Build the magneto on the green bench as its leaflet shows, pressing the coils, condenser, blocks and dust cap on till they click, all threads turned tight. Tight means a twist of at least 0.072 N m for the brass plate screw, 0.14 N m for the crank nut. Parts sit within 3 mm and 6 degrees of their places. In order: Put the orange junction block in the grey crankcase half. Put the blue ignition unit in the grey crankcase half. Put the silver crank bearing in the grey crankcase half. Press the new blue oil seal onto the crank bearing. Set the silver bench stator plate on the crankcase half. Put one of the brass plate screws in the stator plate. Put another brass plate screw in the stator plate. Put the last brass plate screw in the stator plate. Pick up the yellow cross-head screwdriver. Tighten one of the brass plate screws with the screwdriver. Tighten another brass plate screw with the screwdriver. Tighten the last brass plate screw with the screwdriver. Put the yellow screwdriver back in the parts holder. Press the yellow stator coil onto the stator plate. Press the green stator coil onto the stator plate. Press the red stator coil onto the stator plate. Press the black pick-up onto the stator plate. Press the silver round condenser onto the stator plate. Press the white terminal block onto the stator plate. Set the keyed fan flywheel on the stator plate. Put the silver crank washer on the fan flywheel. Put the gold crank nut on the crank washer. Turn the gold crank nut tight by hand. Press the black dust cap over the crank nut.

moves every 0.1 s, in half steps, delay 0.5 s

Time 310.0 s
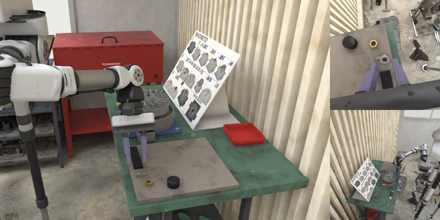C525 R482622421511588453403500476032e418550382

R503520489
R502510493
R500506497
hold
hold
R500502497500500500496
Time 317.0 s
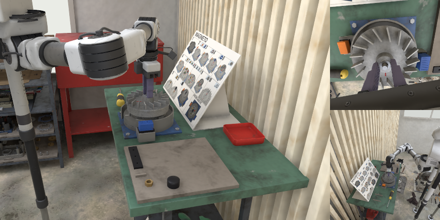C525 R486605499500600499539500408032e467546411

R500490500
R500478497
R501464486500490500500e489492491
R501460469500476500500e478498479
R502470449500468500500
R503482435500464500500
R501494431500460500500
R503500429500460500500
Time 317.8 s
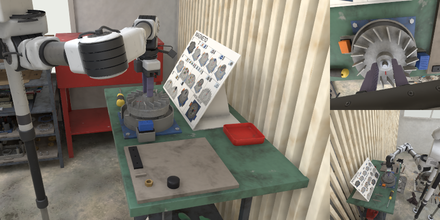C525 R486603498500600499540499408029e466544410

R503506429500462500500
R501508428499462501500
R501510428497460500500
R503512429499460499500
R503514429500460500500
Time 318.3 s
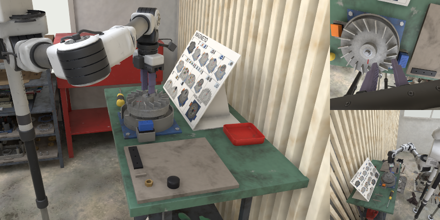C525 R486597484500600500566500425029e454548398

R503516429500460500500
R503516432500460500500e443502476
R503518432499460499500e439488478
R503518429497462500500
R501520431499462501500
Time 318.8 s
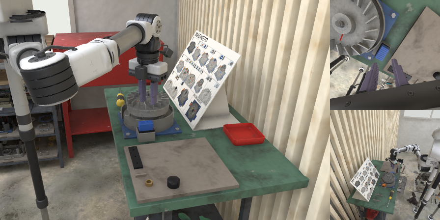C525 R487599465500600500588500453029e439554388

R503518432500460500500
R503522432500460500500
R503524432500460500500
R501524434499460499500
R501524434499460499500
